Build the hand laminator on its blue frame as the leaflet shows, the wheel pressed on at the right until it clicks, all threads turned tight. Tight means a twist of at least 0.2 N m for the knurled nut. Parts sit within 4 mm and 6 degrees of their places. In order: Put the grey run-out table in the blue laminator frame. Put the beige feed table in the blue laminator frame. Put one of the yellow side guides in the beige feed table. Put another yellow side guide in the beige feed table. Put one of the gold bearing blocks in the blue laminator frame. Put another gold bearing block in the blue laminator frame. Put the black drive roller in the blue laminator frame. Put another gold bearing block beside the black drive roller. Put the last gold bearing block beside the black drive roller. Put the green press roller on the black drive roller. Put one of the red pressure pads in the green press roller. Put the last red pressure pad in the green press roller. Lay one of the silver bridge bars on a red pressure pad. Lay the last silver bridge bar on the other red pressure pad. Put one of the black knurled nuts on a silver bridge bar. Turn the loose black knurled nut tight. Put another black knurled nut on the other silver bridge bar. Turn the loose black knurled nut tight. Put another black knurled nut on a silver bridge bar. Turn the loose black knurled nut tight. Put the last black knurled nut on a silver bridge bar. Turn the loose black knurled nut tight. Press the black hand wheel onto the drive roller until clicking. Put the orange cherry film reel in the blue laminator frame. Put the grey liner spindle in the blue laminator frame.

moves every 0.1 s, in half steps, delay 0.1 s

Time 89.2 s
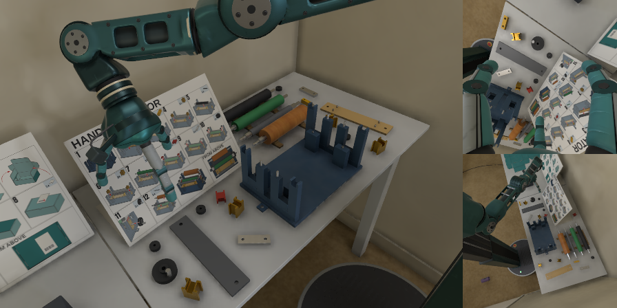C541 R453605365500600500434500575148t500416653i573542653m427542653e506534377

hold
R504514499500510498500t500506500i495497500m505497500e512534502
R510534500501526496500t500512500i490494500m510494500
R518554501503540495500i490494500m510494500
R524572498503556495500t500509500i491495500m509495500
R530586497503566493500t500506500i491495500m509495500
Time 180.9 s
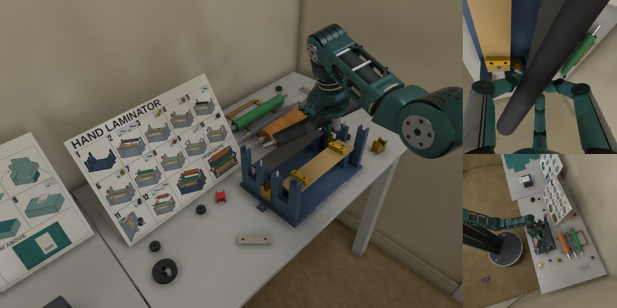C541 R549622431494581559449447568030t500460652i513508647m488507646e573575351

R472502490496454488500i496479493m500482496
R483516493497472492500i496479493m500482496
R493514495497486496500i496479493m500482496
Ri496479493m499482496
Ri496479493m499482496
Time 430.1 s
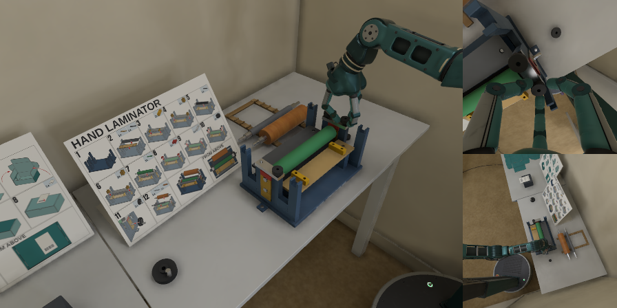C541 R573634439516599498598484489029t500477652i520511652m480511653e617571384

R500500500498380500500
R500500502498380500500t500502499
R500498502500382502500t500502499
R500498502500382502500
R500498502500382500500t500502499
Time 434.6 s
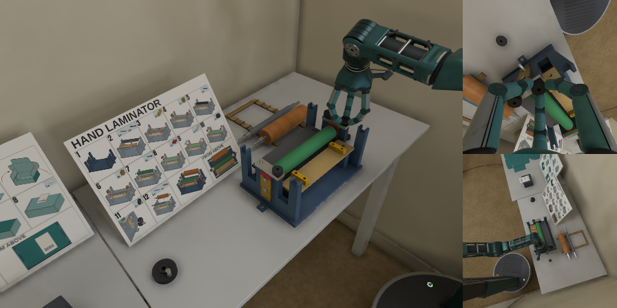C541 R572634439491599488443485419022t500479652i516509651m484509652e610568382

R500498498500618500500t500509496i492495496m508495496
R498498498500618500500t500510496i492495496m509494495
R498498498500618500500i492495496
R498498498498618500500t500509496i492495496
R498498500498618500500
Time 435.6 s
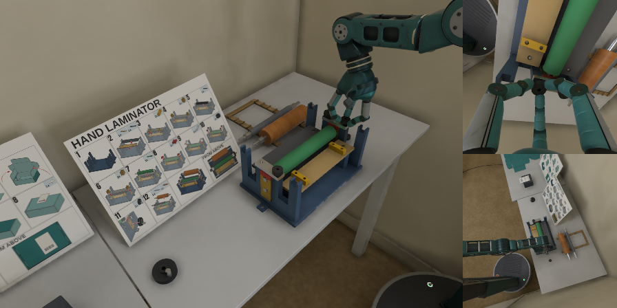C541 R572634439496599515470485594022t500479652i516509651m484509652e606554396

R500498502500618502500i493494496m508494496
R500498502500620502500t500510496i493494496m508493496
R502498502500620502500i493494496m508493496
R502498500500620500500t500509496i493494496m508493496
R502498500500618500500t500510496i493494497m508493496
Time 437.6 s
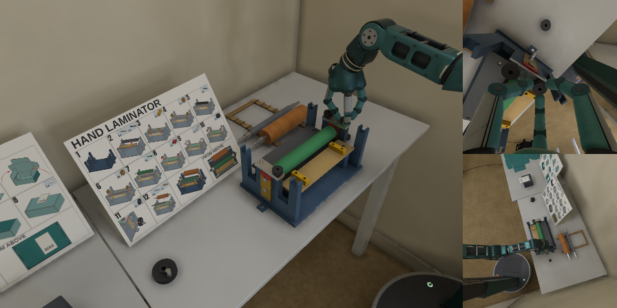C541 R572633439512599491579485441025t500479652i518510652m482510652e618573380

R506502497500398498500t500496500i502501500m497502500
R504502497498384500500i502501500m498501500
R500500500498382500500t500499500
R500500500500380500500
R500500502500380502500i501501500m499501500
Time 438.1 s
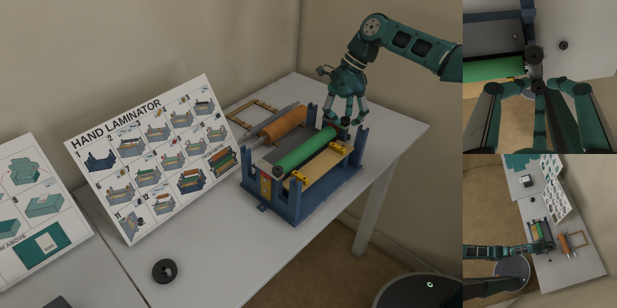C541 R573633439515599505594484532031t500474652i520512652m480512652e616568387

R498500502498382500500
R498498500498382500500
R498498500500380500500i501501500
R500500500500382500500
R500500498500382498500
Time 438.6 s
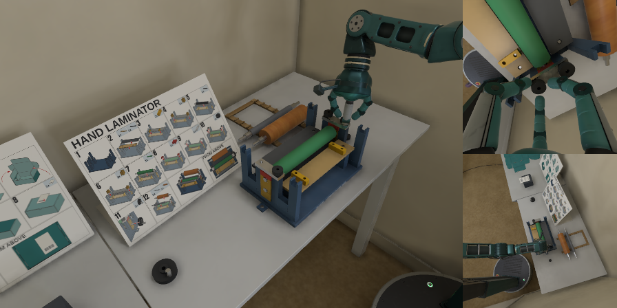C541 R573634440502599516513484598033t500475652i521512652m479512652e609557395

R500498498500382498500
R498498498500382500500m499500500
R498500500500380500500
R498500498500380498500
R498500498500382498500
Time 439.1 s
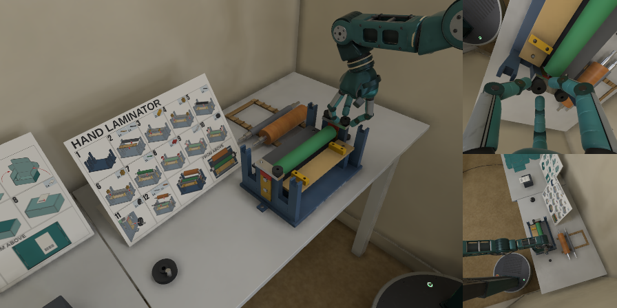C541 R572634439487599509418484555034t500475652i522513652m478513652e604555394

R500500498500382500500
R500500498502382500500
R502500498502382500500
R500500498500382500500
R500502498500380500500
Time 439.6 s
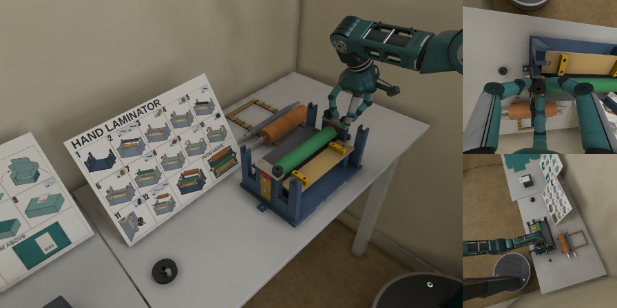C541 R572633439487599492414485452034t500475652i522513652m478513652e608565385

R500502500502380500500
R502500500502382500500
R502500500500382502500
R500502500500382502500
R501500504500390500500
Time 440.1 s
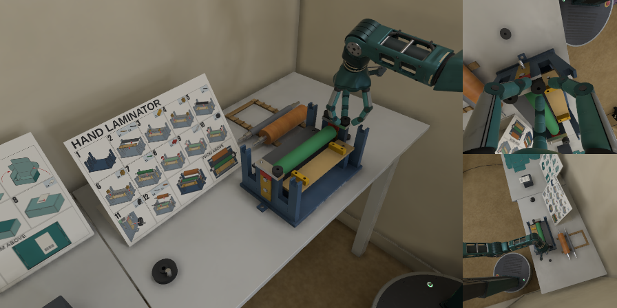C541 R572634438501599485505484401034t500475652i522513652m478513652e615573379

R501500504502430500500
R500500502
hold
hold
R502500500498504500500t500503500i498499500m502499500
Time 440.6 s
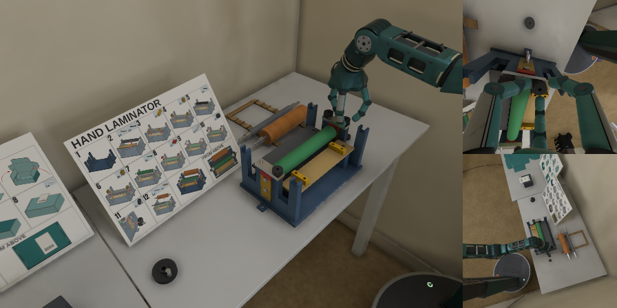C541 R572634439507599487544485412034t500475652i522513652m478513652e617573379

R502500500498510500500t500505500i497498500m504498500
R500500500500520500500t500505500
R500500498500536500500t500505500i496498500m504497500
R501500496500570500500t500500499i496498500
R501500494500602500500t500503499i498499499m503498499
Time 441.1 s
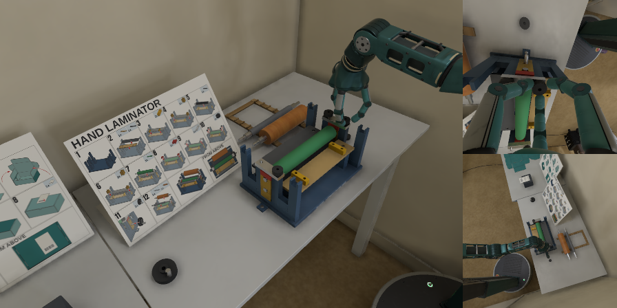C541 R572634439503599485524485404025t500479653i518511652m482510653e615573379

R501500496500616498500t500507497i494497497m507496496
R500500498500618498500t500511495i492495495m510494494
R500500498500618500500t500511496m509495495
R499498496500620500500t500510496m508495496
R499498496500620498500i493496497
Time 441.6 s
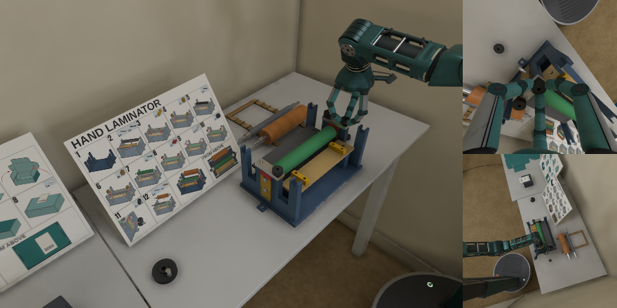C541 R572634439488599490427485433022t500479652i516509651m485509651e608566384

R500498498498618498500m507495496
R498498498498618500500
R498498498500618500500
R498498498500618500500
R498498500498620502500
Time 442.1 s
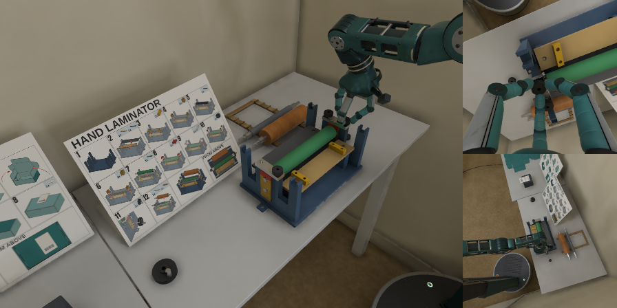C541 R572634439486599506408485535022t500479652i516509651m484509651e604555393

R498498500498620502500
R498498500500618500500
R498498500500618500500m507494496
R500498502500620502500i494495497m507494496
R500498502500620502500i494495497m507494496
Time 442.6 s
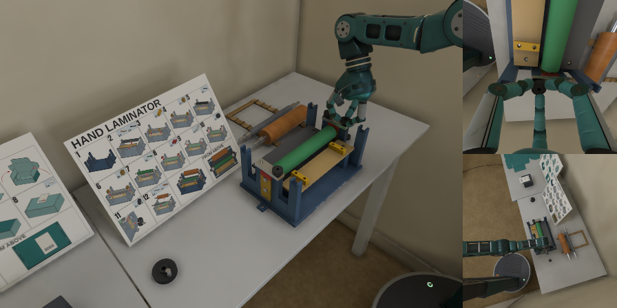C541 R572634439499599515491485598022t500479652i516509651m484509651e608556395

R500498502500618502500m507494496
R500498502500618502500i494495497m507494496
R500498500500618500500i494495496m507494496
R502500500500618500500i494495497m507494496
R502500502500620500500i494495497m507494496
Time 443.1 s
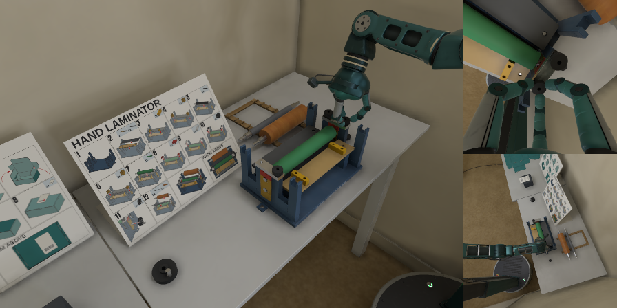C541 R573634439513599508584485552022t500479652i516509651m484509651e616567388

R502498500502620500500i494495497m507494496
R502498500502618500500i494495497m507494496
R502500500502618500500i494495497m506494497
R498500502502610500500i494495497m506494497
R498498502502570502500i494495497m506493497
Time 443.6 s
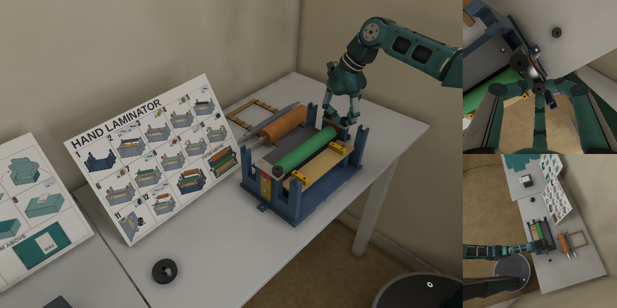C541 R572634439513599492585484449022t500479652i516509651m484509651e618573380

Ri494495497m507493496
R498500500500504500500i494495496m507493495
Ri494495496m507493495
Ri493495496m507493495
R500498500t500506497i495496497m505495497
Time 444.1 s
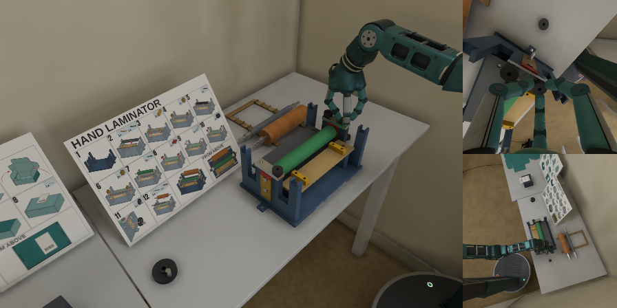C541 R572634439511599490572485432022t500480652i517510651m484509651e618573380

R500498500500496500500t500502499i498499499m502498499
R500496500500490500500t500499500i501500500m499500500
R500496500500478500500t500499500i501501500m499501500
R502498498500462500500t500498500i502501500m498501500
R503500495498430498500t500497500i502501500m498501500
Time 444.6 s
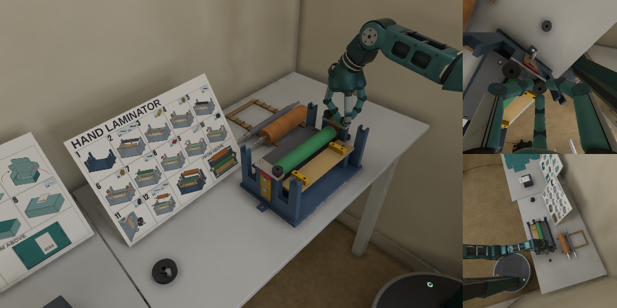C541 R572633439512599492582485445025t500478652i518510651m482510651e618573380

R503502495498400498500m498501500
R502502498500384500500
R502500502500382502500
R500500502498380500500
R500498502498380500500
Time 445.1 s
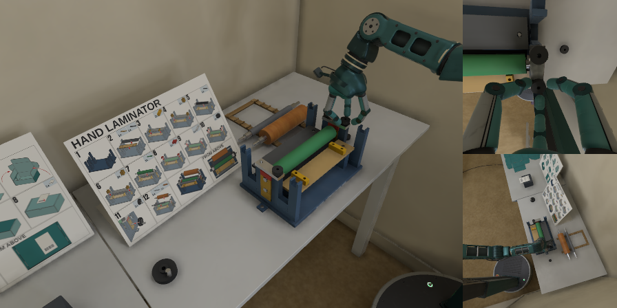C541 R573634439514599507589484542030t500475652i519511651m481511651e616568387

R498498500498382500500
R500500500500382500500
R498500500500382500500m499500500
R498500500498382500500i501501501
R498498500500382500500m499501501
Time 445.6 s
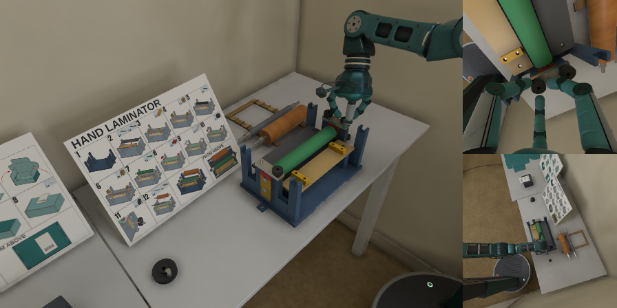C541 R572634440500599515503485599030t500476652i519511651m480511651e609557395

R500498500500380500500t500499500i502501501
R500500498500380498500m499501501
R498500498500382498500
R498500498500382500500
R498500498500380500500
